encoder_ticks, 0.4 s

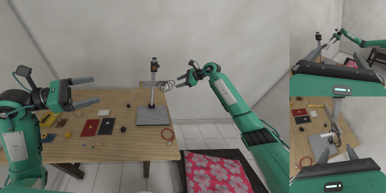R joints 57 31 -34 82 -103 76 -55, 756 -178 332, 38 64 -66, 92 -21 32, 57. L joints 17 35 22 143 -86 71 -14, 425 218 499, 52 -85 -7, -85 -51 -11, 110. Torso joints 723. Camera 139 6 722, 76 6 -65, 8 -100 0
2700,2406,1659,2984,880,2909,1427,57,2247,2442,2294,3673,1072,2857,1893,110,723

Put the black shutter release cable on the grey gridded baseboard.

2695,2358,1640,2936,847,2874,1410,57,2246,2442,2294,3674,1072,2857,1892,110,723
